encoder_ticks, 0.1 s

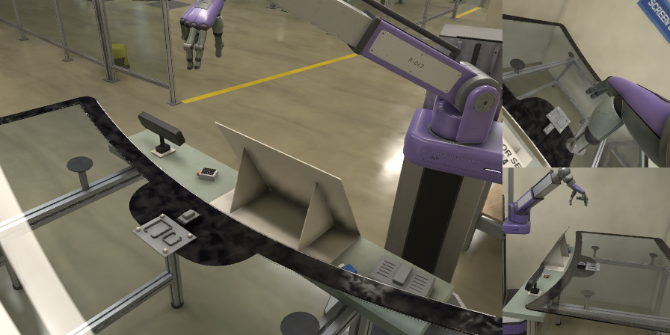R joints 61 117 249 32 -93 -52, 480 -565 491, 2 -3 -100, 100 -2 2, 93, tips 15 -7 122, 24 101 120, 6 102 123, -9 31 78, -19 32 71. Torso joints 702. Base. Camera 1325 -49 808, -77 -36 -53, -43 90 1
2744,3376,249,2410,988,1453,93,15,-7,122,24,101,120,6,102,123,-9,31,78,-19,32,71,702,0,0,2048

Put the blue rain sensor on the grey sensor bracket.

2717,3360,202,2395,1075,1437,76,15,4,122,24,92,123,6,91,123,-9,31,78,-18,33,71,702,0,0,2048
